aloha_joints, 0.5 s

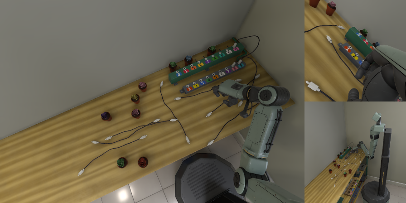R joints 40 5 120 28 -98 -39, 487 -197 90, 1 0 -100, 98 18 1, 13, tips 22 33 129, 23 79 130, 8 52 89, -13 49 80. Torso joints 691. Base. Camera 347 191 840, 38 -8 -92, -45 -88 -11
[0.694, 0.084, 2.099, 0.493, -1.704, -0.689, 0.12, 0.022, 0.033, 0.129, 0.023, 0.079, 0.130, 0.008, 0.052, 0.089, -0.013, 0.049, 0.080, 0.691, 0.000, 0.000, 0.000]

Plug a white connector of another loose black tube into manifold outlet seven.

[0.746, 0.017, 1.993, 0.627, -1.693, -0.652, 0.12, 0.021, 0.032, 0.129, 0.023, 0.079, 0.130, 0.008, 0.053, 0.089, -0.013, 0.049, 0.080, 0.691, 0.000, 0.000, 0.000]
